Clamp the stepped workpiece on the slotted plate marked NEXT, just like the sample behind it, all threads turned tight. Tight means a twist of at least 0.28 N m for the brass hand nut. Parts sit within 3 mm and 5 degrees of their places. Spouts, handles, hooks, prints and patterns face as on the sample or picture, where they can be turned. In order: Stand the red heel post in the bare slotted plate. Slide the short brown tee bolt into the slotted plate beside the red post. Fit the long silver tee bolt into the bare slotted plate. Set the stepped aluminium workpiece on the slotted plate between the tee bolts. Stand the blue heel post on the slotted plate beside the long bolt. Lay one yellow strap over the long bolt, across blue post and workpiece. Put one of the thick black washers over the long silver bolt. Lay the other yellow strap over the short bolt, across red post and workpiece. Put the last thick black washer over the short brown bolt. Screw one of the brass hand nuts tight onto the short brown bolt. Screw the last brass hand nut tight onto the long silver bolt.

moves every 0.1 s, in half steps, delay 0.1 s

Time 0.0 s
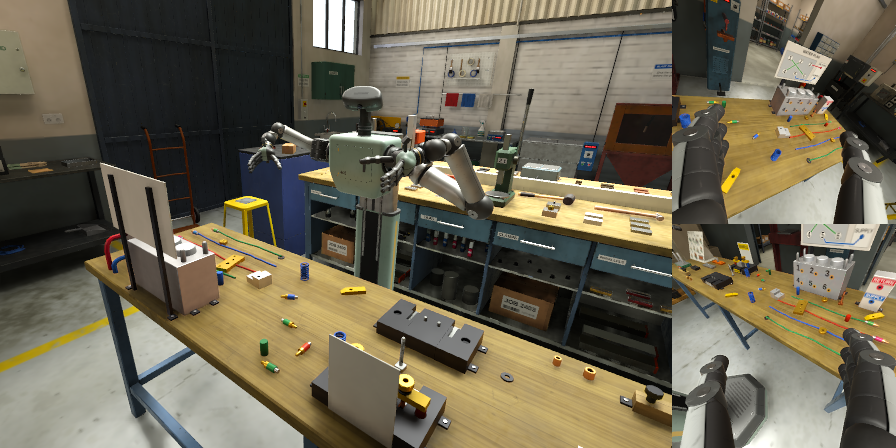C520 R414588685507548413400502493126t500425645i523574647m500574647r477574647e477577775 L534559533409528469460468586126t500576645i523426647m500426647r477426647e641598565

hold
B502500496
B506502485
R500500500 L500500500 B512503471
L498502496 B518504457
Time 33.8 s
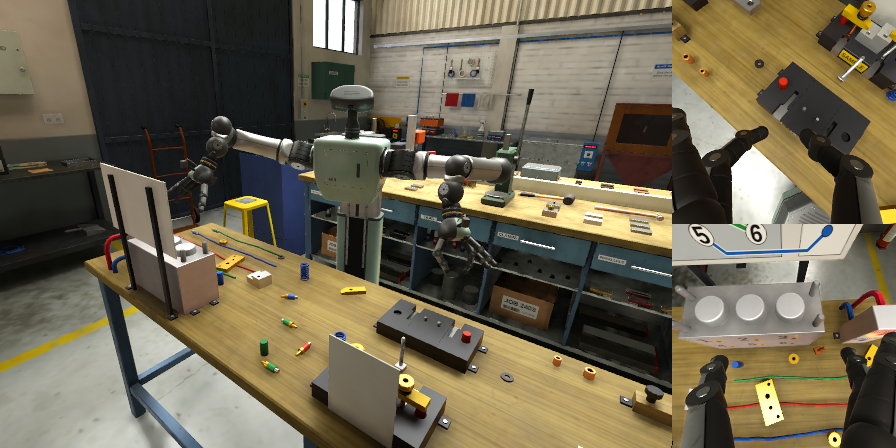C520 R371596549463581454419496558126t500424645i523603629m500574647r477603629e378546650 L590615473499582442400500501035t500527645i523398629m500474646r477398629e648561559

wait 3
R502498504
hold
hold
R498502505500502500500t500501500e503490501
R494506507t500504500m500496500e502494504
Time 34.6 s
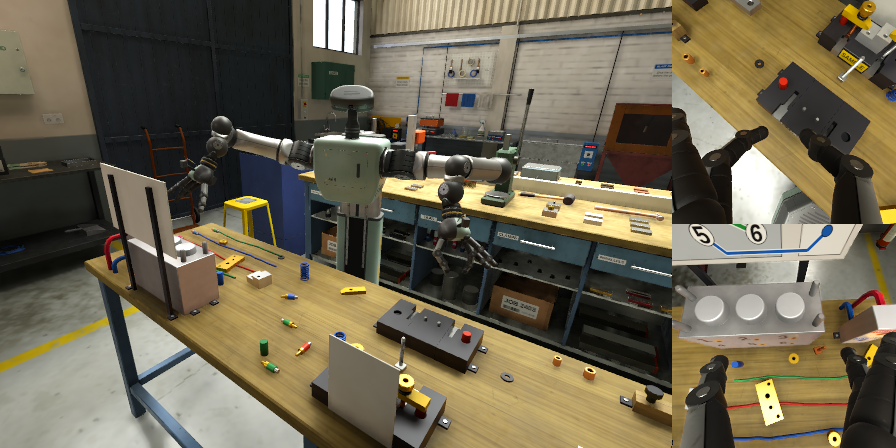C520 R371595549463581454419496558126t500424645i523603629m500574647r477603629e378546650 L590615473499582442400500501035t500527645i523398629m500474646r477398629e648561559

R490512508500502500500t500507500m500493500e502498504
R486518512500504500500t500509500m500490500e500502506
R482522514501504502500t500511500m500490500
R478528515501506502500t500509500m500490500
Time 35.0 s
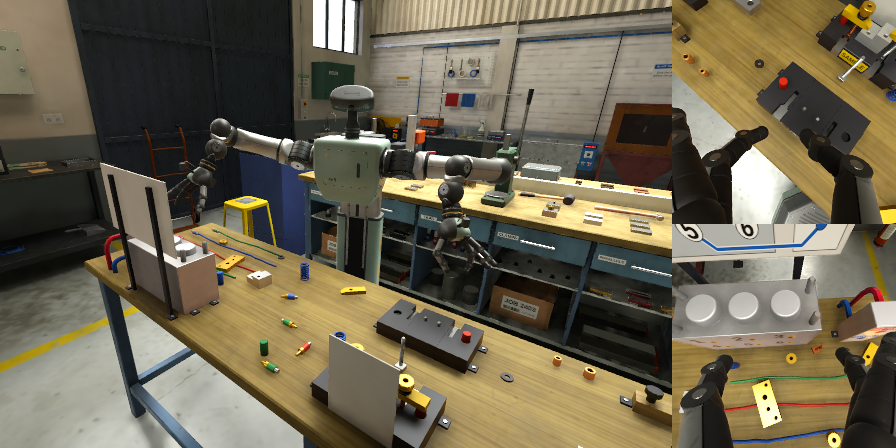C520 R369598550462581455420496560117t500431645i523603629m500566647r477603629e378546652 L590615473499582442400500501035t500527645i523398629m500474646r477398629e648561559

R474534517500506500500t500508499m500490499
R473536518500506500500t500506499m500489499
R473536518501508502500t500506500m500489500
R473536518501508502500t500507500m500489500
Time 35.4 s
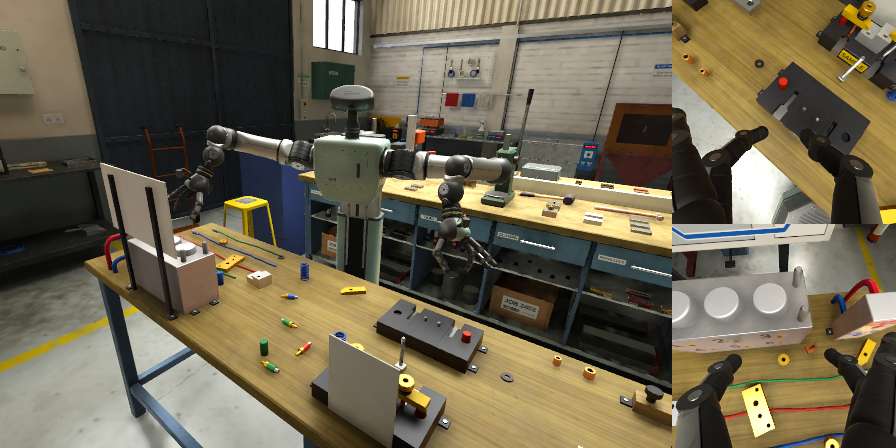C520 R363606553460581457423495563094t500441645i523603629m500553646r477603629e378550655 L590615473499582442400500501035t500527645i523398629m500474646r477398629e648561559

R473538518500508500500t500508500m500489500
R473538519498508501500t500509500m500489500
R473538519499506503500t500509500m500489500
R473536518501506502500t500509500m500488500
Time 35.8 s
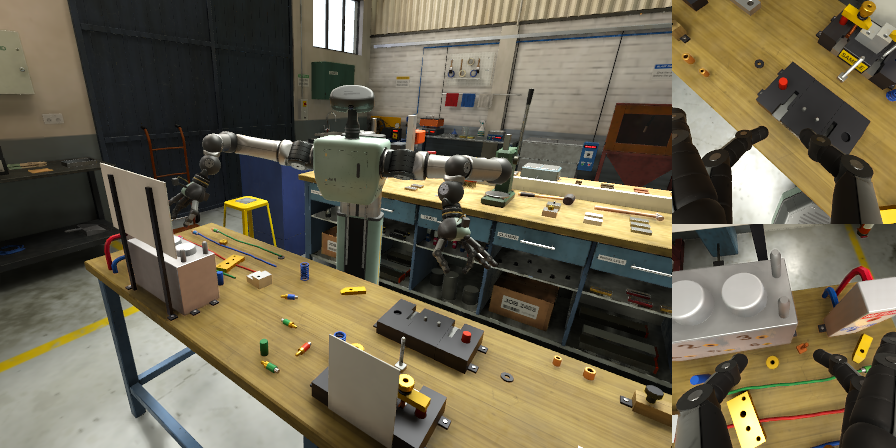C520 R357614557457581460427495568073t500449645i523603629m500540646r477603629e377554657 L590615473499582442400500501035t500527645i523398629m500474646r477398629e648561559

R473536518501508502500t500509500m500488500
R473536518501508502500t500508500m500488500
R474534517500506500500t500509500m500490500
R478530515500506500500t500510500m500495500
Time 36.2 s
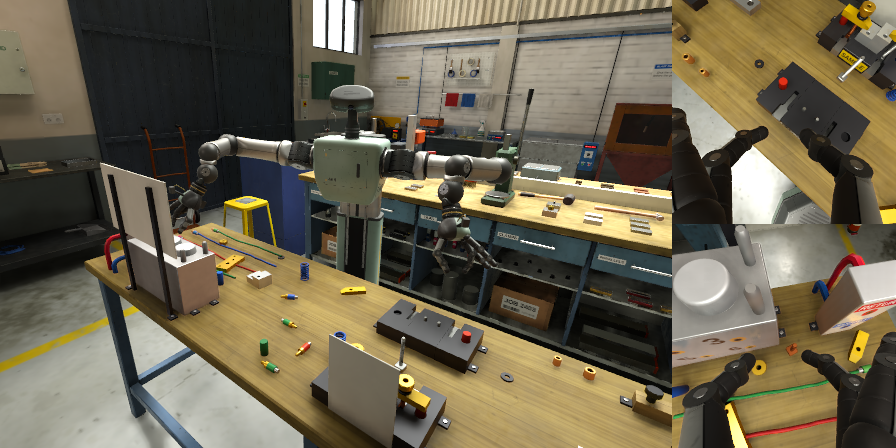C520 R351623560454581463431493572050t500458645i523603629m500526647r477603629e377557660 L590615473499582442400500501035t500527645i523398629m500474646r477398629e648561559

R484526513t500511500m500496500
R487522510501504502500t500512499m500498500
R490520508t500512499
R495516504t500508498i500499501m500488496r500499501
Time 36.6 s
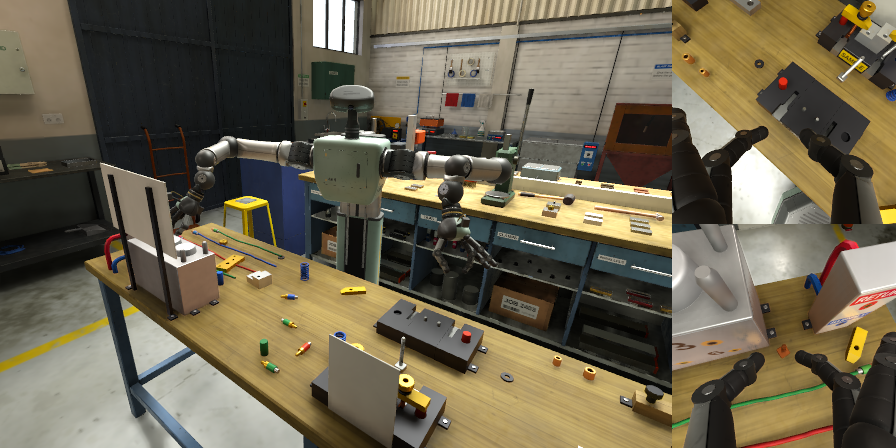C520 R346629563452581465434493574032t500470645i523603629m500520647r477603629e377560661 L590615473499582442400500501035t500527645i523398629m500474646r477398629e648561559

R499512503t500501500i500499500m500499500r500499500
R500510504t500502501m500502501
R500508504t500504499m500498499
R501506502t500513496i500499500m500483493r500499500
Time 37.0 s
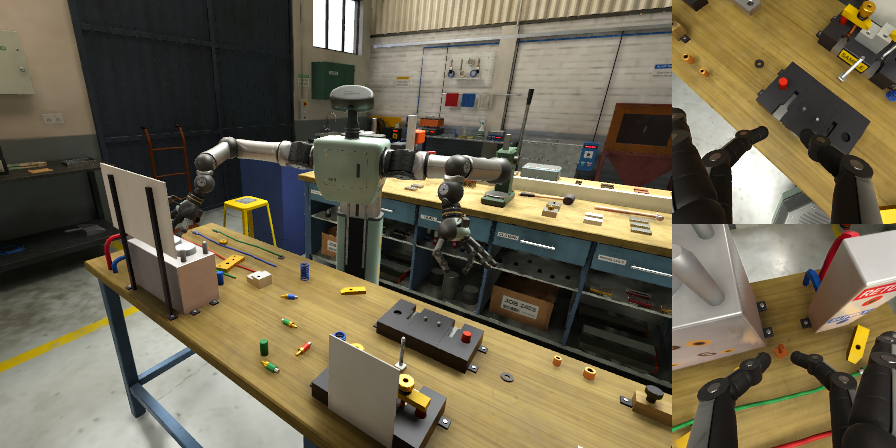C520 R346632563452581466434492575023t500476645i523600632m500516646r477600632e377560661 L590615473499582442400500501035t500527645i523398629m500474646r477398629e648561559

R501506502t500502500i500504496m500503501r500504496
R501504502i500504497r500504497
R501502502
R501502502
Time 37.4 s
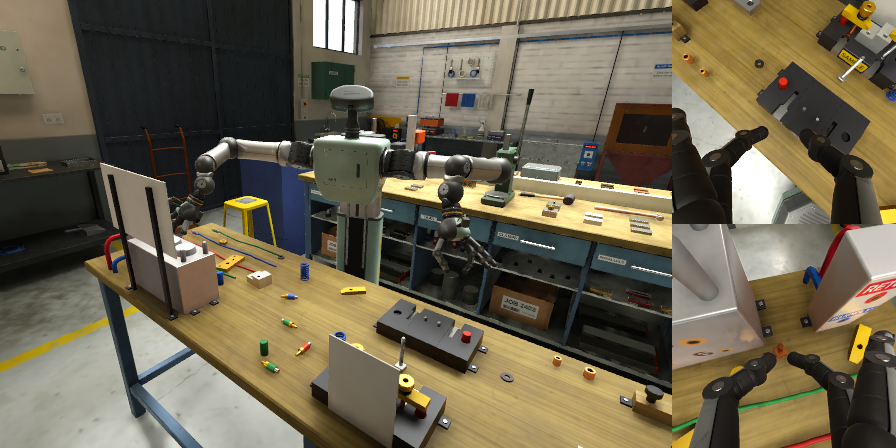C520 R345634564452581466434492575015t500481644i523598634m500515645r477598634e377561661 L590615473499582442400500501035t500527645i523398629m500474646r477398629e648561559

R501502502i500503497r500503497
hold
hold
R498516496498502501500
